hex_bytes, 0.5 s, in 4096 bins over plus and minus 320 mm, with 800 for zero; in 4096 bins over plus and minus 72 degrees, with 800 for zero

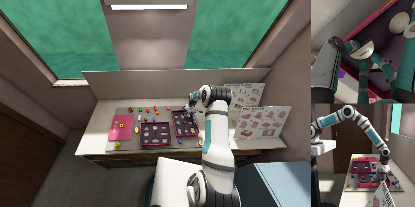R 333 866 602, 6 100 0, -100 6 -1, 32, tips 0 -23 147, 110 -36 132, 14 19 147, -14 20 147, -112 -37 130. Base. Camera 921, 0 76 65, 100 0 0

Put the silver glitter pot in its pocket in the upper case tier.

7B97D57307F3801800CC18008008008037FC7FA800800800800800800800800800800800800
